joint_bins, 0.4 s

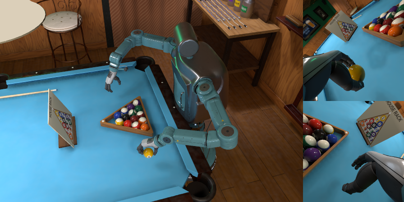R joints 99 49 -90 100 79 -73 28, 537 -223 883, -28 -15 -95, 86 39 -32, 63, tips 15 8 124, 21 86 126, 4 85 126. L joints 78 89 -79 122 79 -42 6, 454 354 862, 1 0 -100, -88 48 -1, 51, tips 16 -13 124, 21 -79 125, 4 -78 125. Torso joints 222. Base. Camera 684 1186 2063, -20 -70 -68, -96 27 1

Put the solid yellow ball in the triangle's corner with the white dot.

129 193 127 156 128 155 114 168 128 128 128 128 128 128 128 128 128 153 72 113 115 119 115 137 97 128 128 128 128 128 128 128 128 128 128 128 128 128
